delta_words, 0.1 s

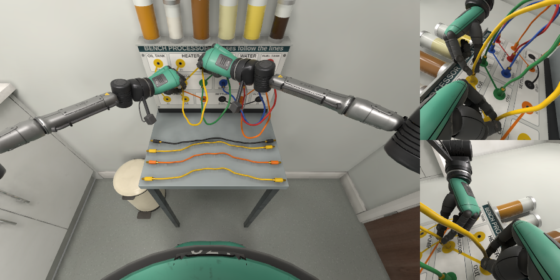R -21 328 547, -35 57 74, -82 -57 5, 0, tips 16 40 125, 16 57 126, 6 44 67, -10 40 59, -21 40 54. L -104 407 549, 28 70 66, -80 55 -24, 0, tips 17 -35 126, 17 -52 125, 6 -43 70, -10 -41 63, -21 -40 57. Base. Head 0 50. Camera 579, 0 80 60, 100 0 0

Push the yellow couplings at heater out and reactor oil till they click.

R right 4 down 5 away 22 cw 1t503534482i507467481m500500497r500501499l500500499 L left 7 up 4 away 8 tipaway 1 ccw 1 open 1t500478493i502513495m500500499r500499498l500500498 B500500500
